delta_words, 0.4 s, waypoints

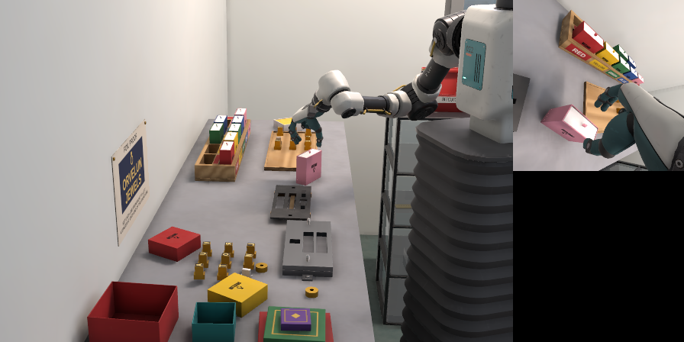R 155 610 1969, 17 95 25, -83 0 56, 57, tips 15 11 124, 23 83 125, 6 84 125, -10 40 66, -21 39 60. Base. Camera 738, 0 34 94, 100 0 0

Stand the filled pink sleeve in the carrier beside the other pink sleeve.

R right 1 down 9 near 1 tipaway 0 close 3t500503500i500498500m500499500r500500499l501500500 B500500500
